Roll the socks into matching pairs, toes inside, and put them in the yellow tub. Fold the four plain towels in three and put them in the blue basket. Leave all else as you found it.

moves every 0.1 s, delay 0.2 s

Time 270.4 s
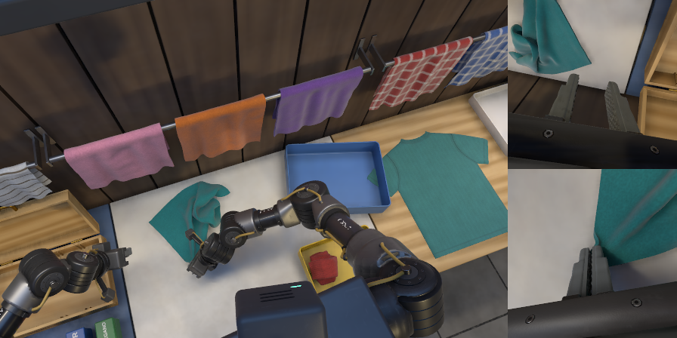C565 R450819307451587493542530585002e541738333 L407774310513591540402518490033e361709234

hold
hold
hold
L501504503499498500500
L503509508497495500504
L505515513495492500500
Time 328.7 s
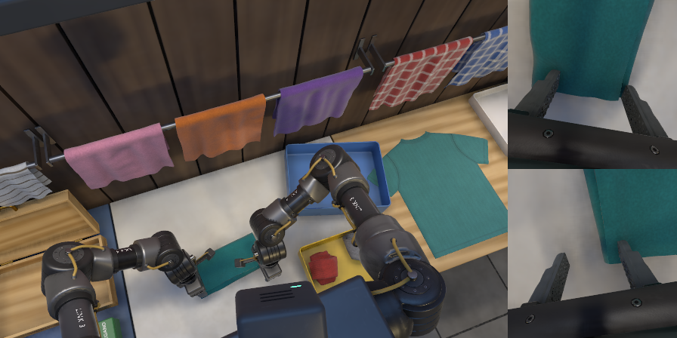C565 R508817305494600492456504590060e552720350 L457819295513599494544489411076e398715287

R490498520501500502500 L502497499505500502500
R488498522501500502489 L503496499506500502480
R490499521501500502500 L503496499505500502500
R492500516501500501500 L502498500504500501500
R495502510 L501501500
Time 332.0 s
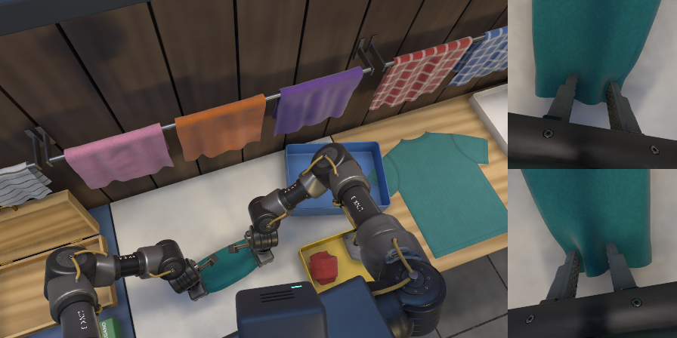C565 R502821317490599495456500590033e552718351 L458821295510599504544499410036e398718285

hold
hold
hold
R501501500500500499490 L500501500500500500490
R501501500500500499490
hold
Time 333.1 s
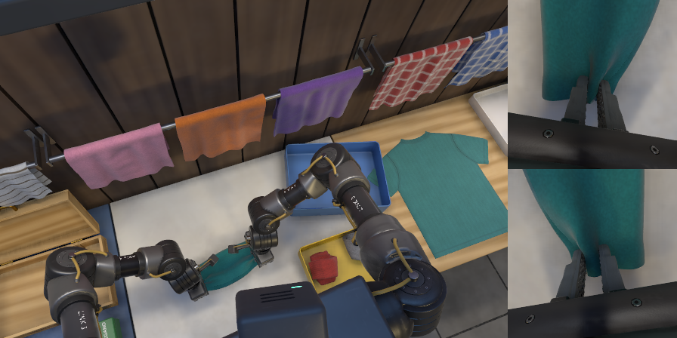C565 R502821317491599495456500590018e552718351 L458821295510599505544500410013e398718285

R501501500500500500492 L500501500500500500494
R501501500500500500492
L500501500499500500494
L499501500499500500494
L499502500500500500494
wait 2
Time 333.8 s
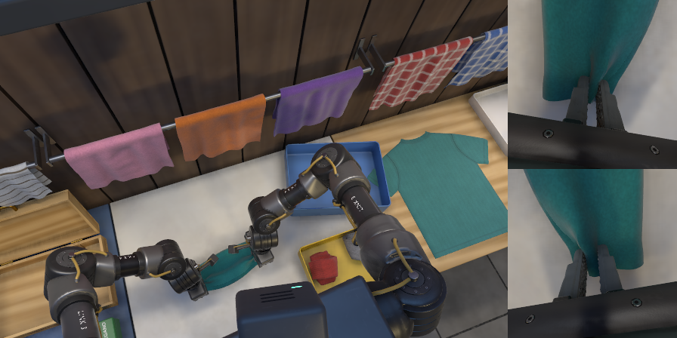C565 R502821317490599495456500590015e552718351 L458821295510599504544499410011e398718285

hold
R500498501 L499498500
R500494501 L499494500
R500490501 L499489501500500499500
R501486501 L499486501
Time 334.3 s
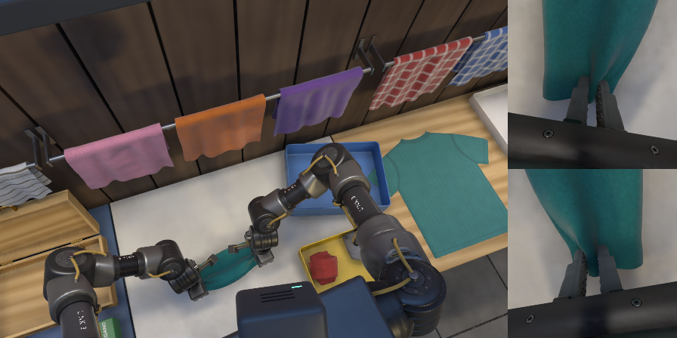C565 R502820317490599495456500590015e552718351 L458820295510599505544500410011e398718285

R500483502 L499483501
R500482503 L499482502
R499481506 L499480505501500500500e497484507
R498480510500499500500 L498480509501499500500e498483508
R497477517501498501500 L497477515501499500500e499480510
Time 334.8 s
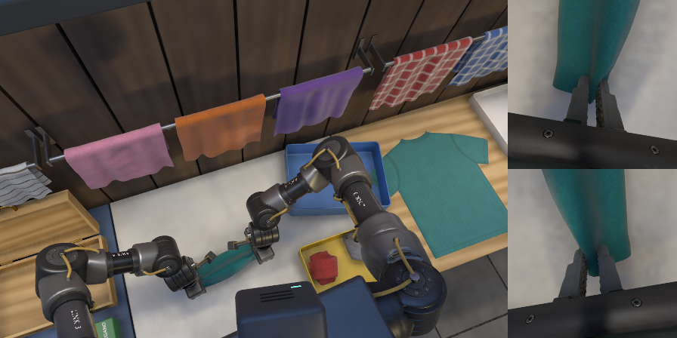C565 R502811318490599495456500590015e553713354 L457811296511599505544500410011e395712287

R496475523501498501500 L497475520501498501500
R495473530502498501500e505471512 L497472526502498501500
R495472534502497501500 L497472530502497501500
R494471537503497501500 L496471533503497501500
R494472537503497501500 L496472533503497501500
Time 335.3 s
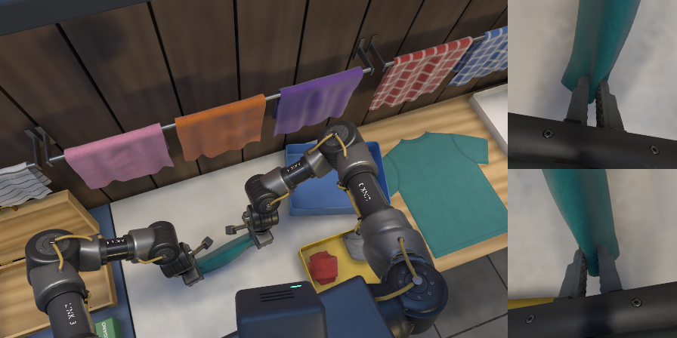C565 R500799331489599497453497588015e555700359 L456798307510599508547503412010e395701292

R493473538503497502500 L495473534503497502500
R494474537503496502500 L496474533503496502500
R494476534503497501500 L496476530503496501500
R495479530503497501500e503478504 L497479527503497501500
R496484524502498501500 L497484521502498501500
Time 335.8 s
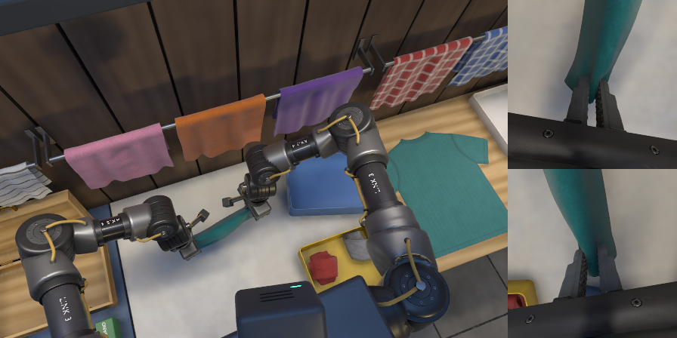C565 R497787347487599500448493585015e558690362 L454786322507599513552508415010e396692296

R496487519 L498487516
R498493510501499500500 L499493509501499500500
L499497503
hold
hold
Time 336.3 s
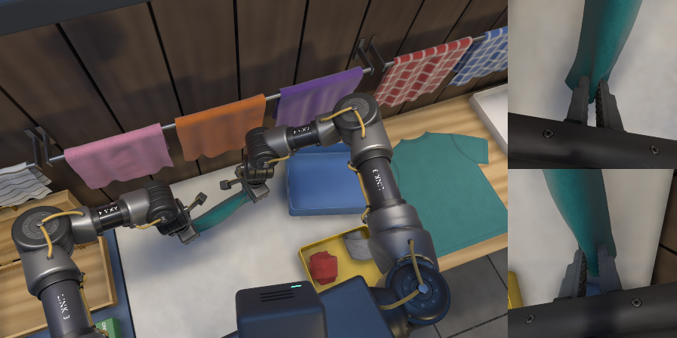C565 R495780357486599502446490584015e559683363 L453780330506599516554510416010e397686298

hold
L500500500
B500500499
B500500493
B500500482
B500500469
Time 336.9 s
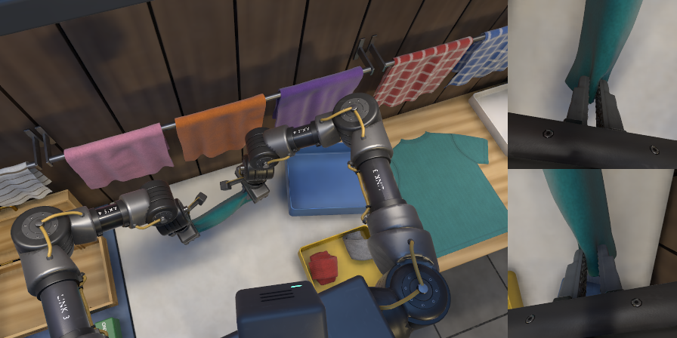C565 R496780357486599503446490584015e559683363 L453780330507599516554510416010e397686298

R502499501500500501500 L502500500e503497502 B500500456
R503500501 B500500446
R503500500 L503499500 B500500438
L502499500 B500500432
B500500427
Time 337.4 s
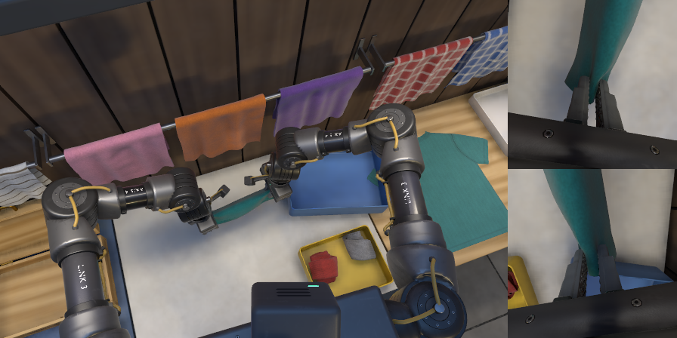C565 R519780358486599505462490592015e583683353 L473780339509599514538510408010e412686318

B500500426
L500500500500501500500 B500500427
B500500429
B500500434
B500500443
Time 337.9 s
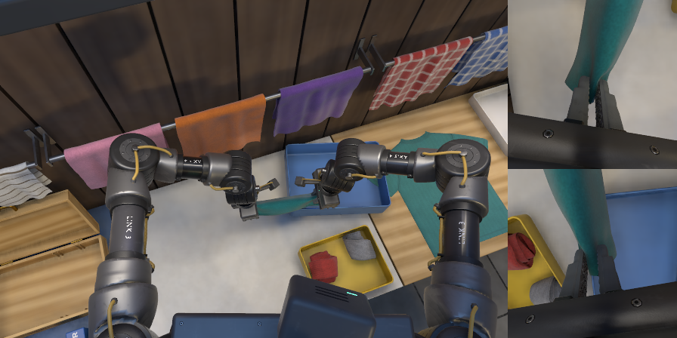C565 R552780352488599509487490599014e610683334 L502780346513599512514510401010e435686339

B500500452
B500500463
B500500475
L498500500 B500500488
R498499501 L497500500
